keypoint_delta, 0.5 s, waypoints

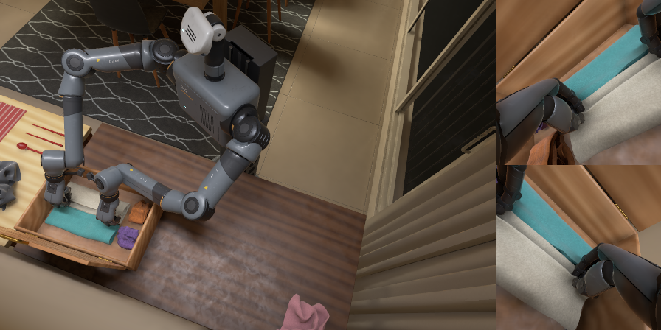R -639 1233 445, -4 98 19, -29 17 -94, 0, tips 17 44 121, 25 58 124, 6 57 123, -13 54 121. L -451 1235 383, 5 98 17, 29 -18 94, 0, tips 17 -43 121, 25 -59 124, 6 -59 124, -13 -54 121. Base. Camera 2074, 7 89 45, 100 -8 0

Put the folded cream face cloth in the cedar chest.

R491498470509490531510495533t503523488i498481492m500492497r500500500 L492498471509487535507495528t503477489i498519493m500509496r500501500 B500500500
